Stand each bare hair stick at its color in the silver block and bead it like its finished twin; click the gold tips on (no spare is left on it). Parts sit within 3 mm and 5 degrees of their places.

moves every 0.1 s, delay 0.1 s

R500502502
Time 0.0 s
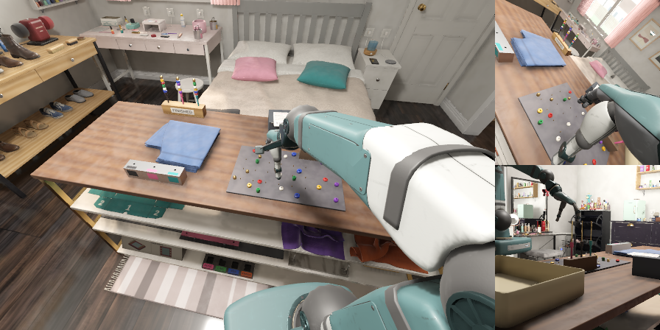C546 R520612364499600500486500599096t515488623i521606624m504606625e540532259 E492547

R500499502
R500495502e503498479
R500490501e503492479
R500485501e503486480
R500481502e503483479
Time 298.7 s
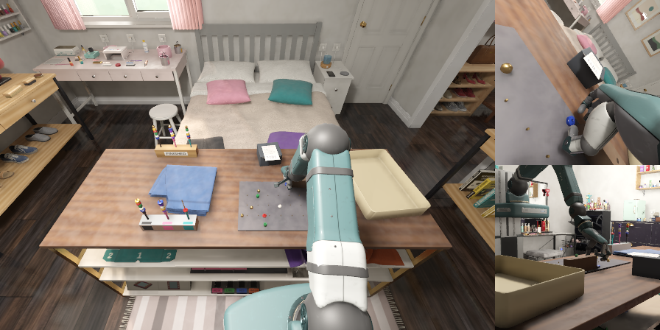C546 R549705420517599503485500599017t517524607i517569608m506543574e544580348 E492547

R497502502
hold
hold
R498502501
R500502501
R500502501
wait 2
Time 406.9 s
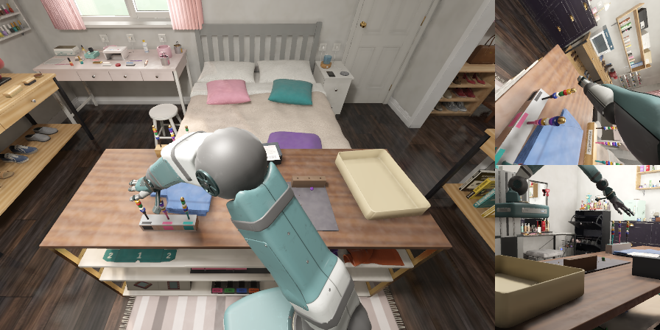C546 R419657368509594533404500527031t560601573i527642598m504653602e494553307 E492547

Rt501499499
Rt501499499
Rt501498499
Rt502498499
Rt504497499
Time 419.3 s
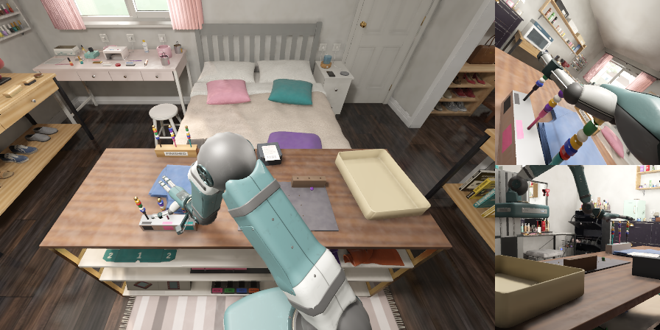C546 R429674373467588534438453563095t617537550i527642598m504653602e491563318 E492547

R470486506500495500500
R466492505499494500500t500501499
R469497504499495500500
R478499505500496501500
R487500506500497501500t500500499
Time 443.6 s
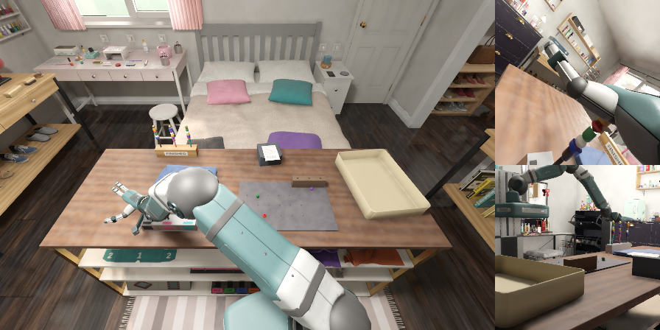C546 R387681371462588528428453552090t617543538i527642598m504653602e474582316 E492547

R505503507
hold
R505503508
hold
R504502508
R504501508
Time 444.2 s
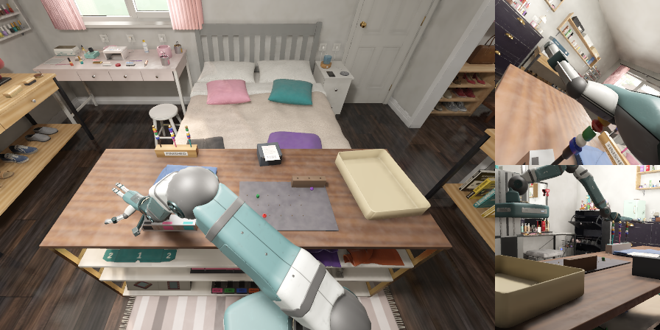C546 R387681371462588528428453552090t617543538i527642598m504653602e474582316 E492547

R504501508
R504500508
R504499508
R504499508
R504498509
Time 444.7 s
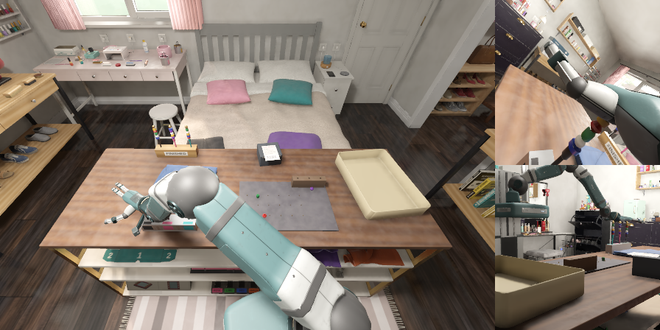C546 R387680370462588528428453552090t617543538i527642598m504653602e475581316 E492547

R504495509
R506485509
R509475508499500499500
R520469507497501496500
R532466507495502494500
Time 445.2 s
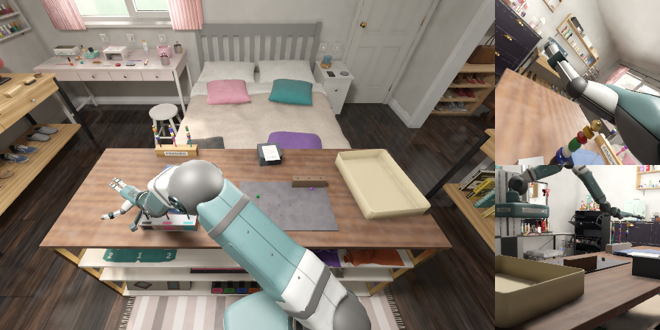C546 R389672370463589527428454552090t617543538i527642598m504653602e477576315 E492547

R541467507493503492500
R545471507492503491500
R545474507492503491500
R542477508493503492500
R534483509494503494500
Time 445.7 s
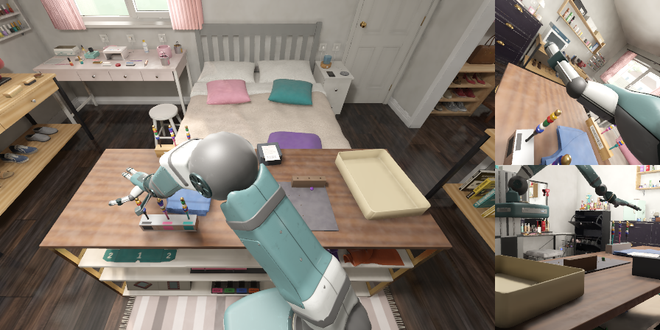C546 R410654369479596518427473562090t617543538i527642598m504653602e494553308 E492547

R526488509495502496500
R518493509497501497500
R513497509
hold
R506501509499500500500
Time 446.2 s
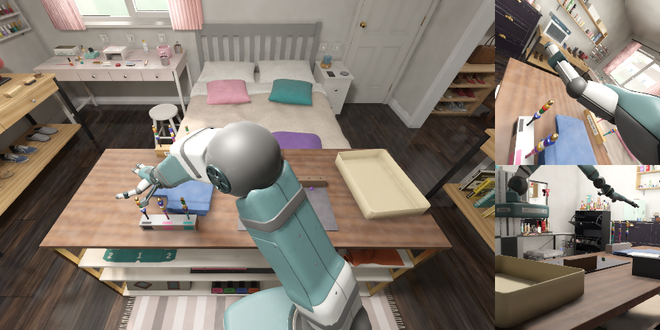C546 R417650368484598514427479565090t617543538i527642598m504653602e498549306 E492547

hold
hold
R513513511502500503500
R521527513506501507500
R527539515508503510500
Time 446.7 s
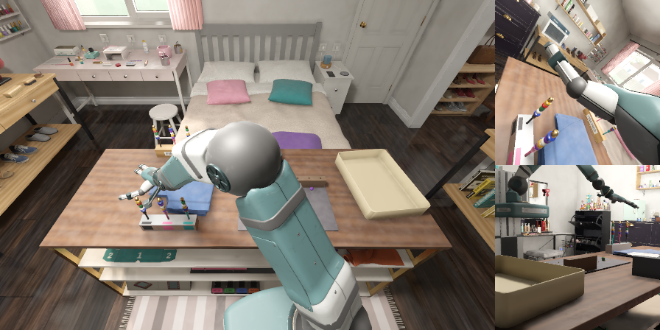C546 R420655370480596519429473565090t617543538i527642598m504653602e498551308 E492547

R531547515509503511500
R530547514509503510500
R526544513508503508500
R517534511505501505500
R509524509
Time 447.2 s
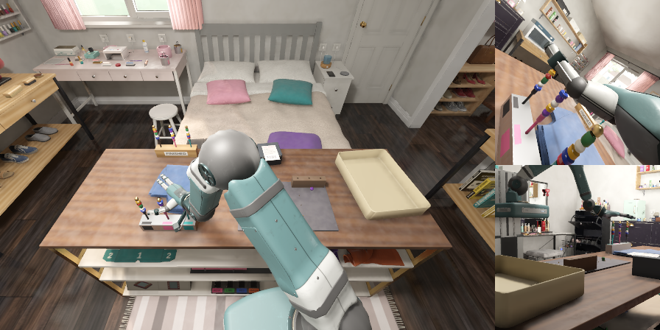C546 R430676373468589533439454564090t617543538i527642598m504653602e492562318 E492547

R506515508
R505508507
R505505507
R505504506
hold
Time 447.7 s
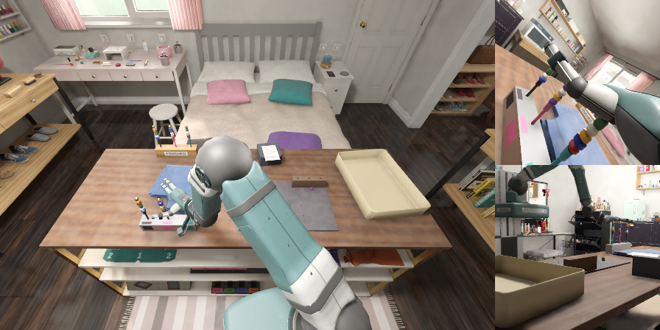C546 R430681373467588534439453564090t617543538i527642598m504653602e489568321 E492547

hold
R505502507
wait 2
R503503504
R502503502
R502503503500499500500
R503502505500499500500
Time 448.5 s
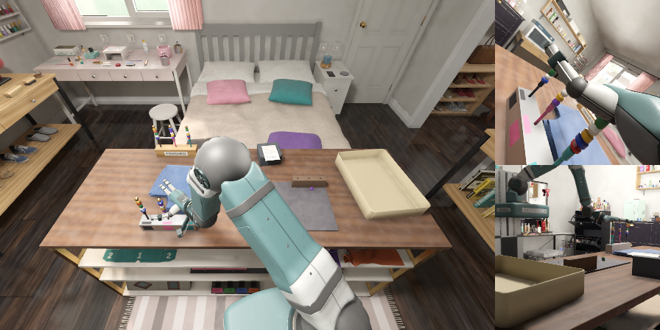C546 R430681372467588534438453563090t617543538i527642598m504653602e489568321 E492547

R504502506
hold
R506502508
R507502509
R508502510
R508502510500500500500
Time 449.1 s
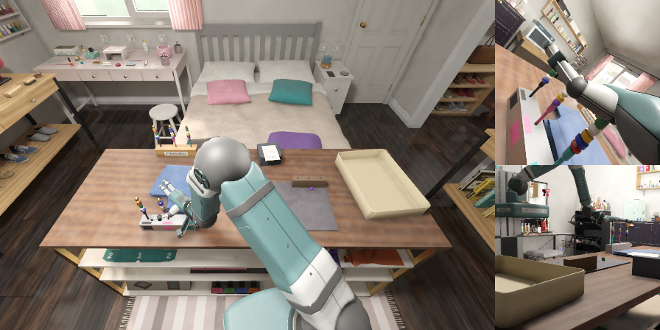C546 R430681372467588534438453563090t617543538i527642598m504653602e489568321 E492547

hold
hold
R505502507499500501500
hold
hold
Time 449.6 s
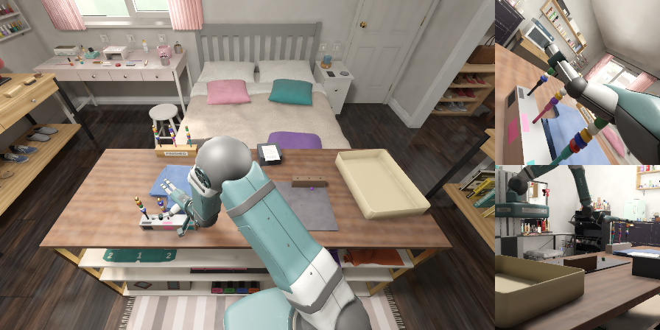C546 R431681373468588534439453564090t617543538i527642598m504653602e489568321 E492547

R505501507
hold
R505500507
R505499507
R505499507
R505498507
R504496507
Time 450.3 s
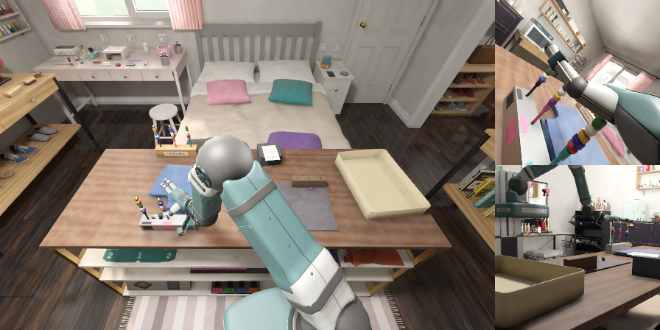C546 R431680373468588534439453564090t617543538i527642598m504653602e490567321 E492547

R501486506500499500500
R495478506500498500500
R478482506500496500500
R461493506500494500500
R452502506500493500500
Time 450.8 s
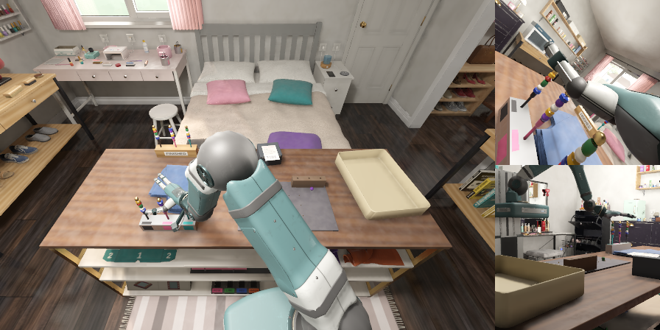C546 R422672373466588533436453561090t617543538i527642598m504653602e488564317 E492547

R451504505500493500500
R451504505500493501500
R452505505499494501500
R459511506499495501500
R470516506500496501500
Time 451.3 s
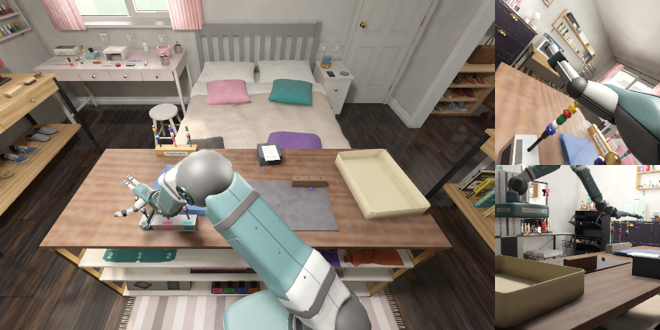C546 R394673372463589528430454554090t617543538i527642598m504653602e478575316 E492547

R486517506500497501500
R498516507
R503511508
R504507508
R504505508
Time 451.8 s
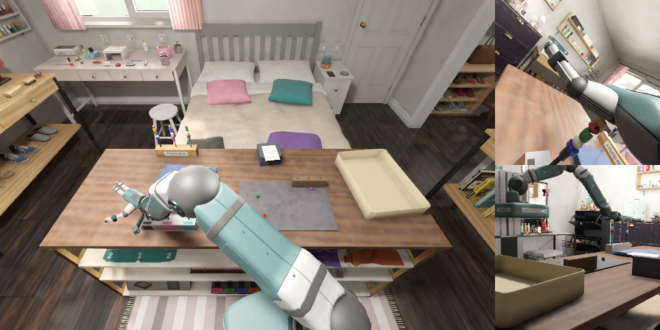C546 R387680372462588528429453552090t617543538i527642598m504653602e475582316 E492547

R505505508
hold
hold
hold
R502503506
R500503504500498500500
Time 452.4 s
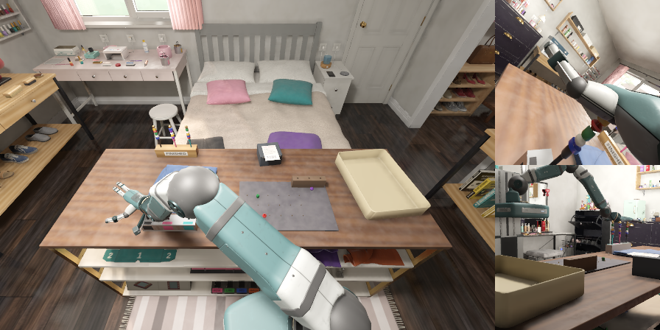C546 R387681372462588528429453552090t617543538i527642598m504653602e475582317 E492547

R500503504
R501503505
hold
hold
R505503510
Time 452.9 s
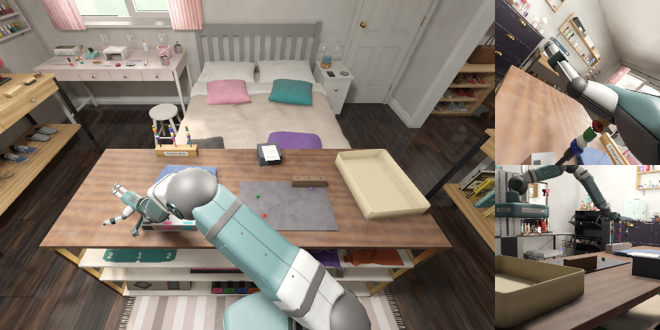C546 R386681370462588527428453551090t617543538i527642598m504653602e474582316 E492547

R507503511
R507503512
R506503511499500501500
R505503510
hold
